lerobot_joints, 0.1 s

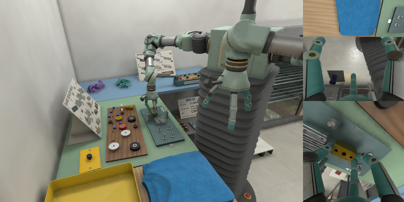R joints 74 91 -122 126 -139 62 -32, 221 -450 62, -1 0 -100, -49 -87 0, 39, tips 0 -60 147, 7 8 147, -8 8 148. L joints 99 33 -84 112 -119 120 -50, 436 122 360, 0 0 -100, 0 -100 0, 142, tips 0 82 147, 71 -41 147, -71 -41 147. Torso joints 497. Base. Camera 971 299 674, -63 -63 -46, -69 72 -4
{"right_j1.pos": 74.4, "right_j2.pos": 91.1, "right_j3.pos": -122.4, "right_j4.pos": 125.7, "right_j5.pos": -139.3, "right_j6.pos": 61.8, "right_j7.pos": -31.6, "right_grip.pos": 27, "right_thumb_x.pos": 0.0, "right_thumb_y.pos": -60.0, "right_thumb_z.pos": 146.6, "right_index_x.pos": 6.9, "right_index_y.pos": 8.2, "right_index_z.pos": 147.2, "right_middle_x.pos": -8.5, "right_middle_y.pos": 8.0, "right_middle_z.pos": 148.5, "left_j1.pos": 99.4, "left_j2.pos": 33.0, "left_j3.pos": -84.2, "left_j4.pos": 112.5, "left_j5.pos": -119.2, "left_j6.pos": 119.8, "left_j7.pos": -50.0, "left_grip.pos": 100, "left_thumb_x.pos": 0.0, "left_thumb_y.pos": 82.0, "left_thumb_z.pos": 146.6, "left_index_x.pos": 71.1, "left_index_y.pos": -41.1, "left_index_z.pos": 146.5, "left_middle_x.pos": -71.1, "left_middle_y.pos": -41.0, "left_middle_z.pos": 146.5, "t1.pos": 497.2, "forward.pos": 0.0, "left.pos": 0.0, "turn_left.pos": 0.0}

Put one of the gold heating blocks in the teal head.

{"right_j1.pos": 73.8, "right_j2.pos": 90.8, "right_j3.pos": -122.8, "right_j4.pos": 125.1, "right_j5.pos": -139.4, "right_j6.pos": 60.0, "right_j7.pos": -31.0, "right_grip.pos": 17, "right_thumb_x.pos": 0.0, "right_thumb_y.pos": -37.1, "right_thumb_z.pos": 145.0, "right_index_x.pos": 4.5, "right_index_y.pos": -4.9, "right_index_z.pos": 142.8, "right_middle_x.pos": -7.8, "right_middle_y.pos": -4.5, "right_middle_z.pos": 145.5, "left_j1.pos": 99.4, "left_j2.pos": 33.0, "left_j3.pos": -84.1, "left_j4.pos": 112.5, "left_j5.pos": -119.2, "left_j6.pos": 119.8, "left_j7.pos": -50.0, "left_grip.pos": 100, "left_thumb_x.pos": 0.0, "left_thumb_y.pos": 82.0, "left_thumb_z.pos": 146.6, "left_index_x.pos": 71.1, "left_index_y.pos": -41.1, "left_index_z.pos": 146.5, "left_middle_x.pos": -71.1, "left_middle_y.pos": -41.0, "left_middle_z.pos": 146.5, "t1.pos": 497.2, "forward.pos": 0.0, "left.pos": 0.0, "turn_left.pos": 0.0}
